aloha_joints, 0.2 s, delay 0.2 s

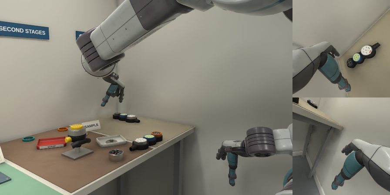R joints -28 29 -26 127 132 69 -92, 303 -247 749, 28 -12 -95, 77 -57 30, 119, tips 21 -14 152, 30 130 154, 6 130 155. L joints 75 6 -69 43 77 -48 -52, 920 -79 953, 30 9 -95, -30 95 0, 84, tips 21 13 152, 21 -129 153, 8 -54 95. Torso joints 568. Base. Camera -196 574 1184, 77 -62 -16, -62 -78 1
[1.314, 0.112, -1.203, 0.746, 1.346, -0.833, -0.903, 0.71, 0.021, 0.013, 0.152, 0.021, -0.129, 0.153, 0.008, -0.054, 0.095, -0.483, 0.504, -0.450, 2.214, 2.305, 1.212, -1.609, 1.00, 0.021, -0.014, 0.152, 0.030, 0.130, 0.154, 0.006, 0.130, 0.155, 0.568, 0.000, 0.000, 0.000]

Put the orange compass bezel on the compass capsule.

[1.290, 0.181, -1.189, 0.818, 1.346, -0.841, -0.912, 0.53, 0.021, -0.004, 0.153, 0.022, -0.117, 0.155, 0.008, -0.055, 0.093, -0.483, 0.504, -0.451, 2.214, 2.304, 1.213, -1.610, 1.00, 0.021, -0.014, 0.152, 0.030, 0.130, 0.154, 0.006, 0.130, 0.155, 0.568, 0.000, 0.000, 0.000]
